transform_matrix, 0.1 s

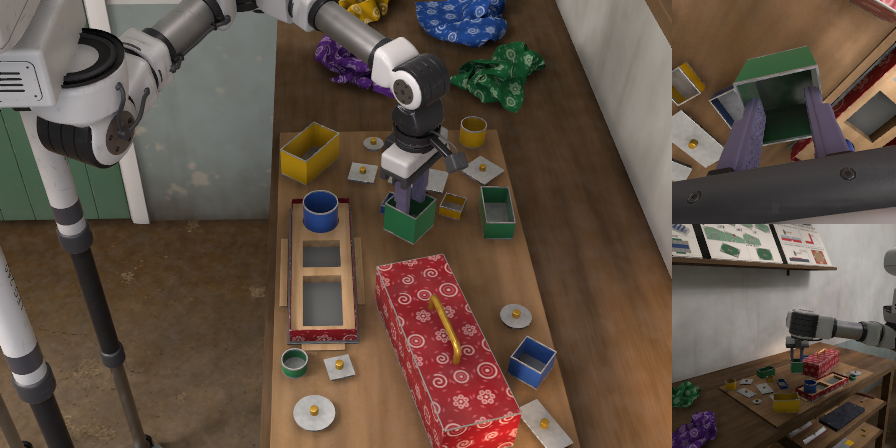R 695 54 124, 0 0 -100, -63 -78 0, 34. Base. Camera 553 -949 1037, 2 72 -69, 100 -2 0
matrix: 0.776 -0.631 0.001 0.695 -0.631 -0.776 -0.001 0.054 0.001 0.001 -1.000 0.124; gripper: 0.034
base: 0.000 0.000 0.000

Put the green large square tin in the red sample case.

matrix: 0.911 -0.412 0.000 0.643 -0.412 -0.911 -0.002 0.046 0.001 0.001 -1.000 0.128; gripper: 0.036
